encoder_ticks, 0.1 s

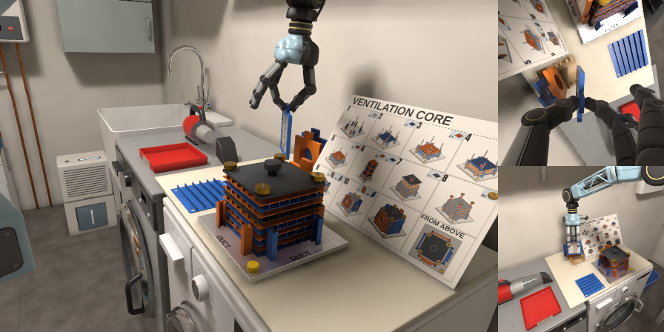R joints 8 41 9 73 -2 69 -134, 843 -20 245, -5 6 -100, -69 72 8, 3, tips 0 -13 175, 30 94 176, 0 13 177, -30 94 176. Torso joints 530. Base. Camera 92 -519 402, 71 60 -36, 65 -76 3
2137,2516,2149,2879,2020,2837,526,3,0,-13,175,30,94,176,0,13,177,-30,94,176,530,0,0,2048

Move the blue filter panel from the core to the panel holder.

2162,2551,2194,2845,1968,2848,329,0,0,6,165,30,94,176,0,-18,161,-30,95,176,530,0,0,2048
